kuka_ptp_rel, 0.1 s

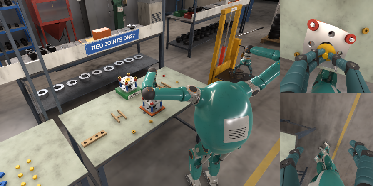R joints 29 124 -3 111 123 -86 155, 367 -412 222, 0 0 -100, -66 -75 1, 121, tips 0 -70 145, 12 68 146, -12 68 147. L joints 124 123 -101 123 -76 90 -20, 319 454 151, 0 0 -100, 73 -69 0, 4, tips 0 12 145, 12 -11 146, -12 -8 146. Torso joints 441. Base. Camera -988 754 1111, 81 -12 -57, -17 -98 -5

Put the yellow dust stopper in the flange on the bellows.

R: GRIP(120.4)
L: PTP_REL {A1 -0.53, A2 -0.17, A3 -0.49, A4 -0.01, A5 -0.40, A6 -0.94, A7 -0.10}
L: GRIP(0.0)
